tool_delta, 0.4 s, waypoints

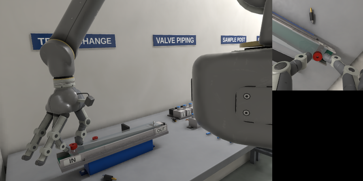R -217 244 544, 0 100 0, -51 0 -86, 27, tips 0 -27 176, 30 124 158, 0 23 178, -30 124 158. Base. Camera 361, -1 17 99, 100 7 0

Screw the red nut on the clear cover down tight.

R500500500500500481478t500505500i500500499m500496500r500501499 B500500500
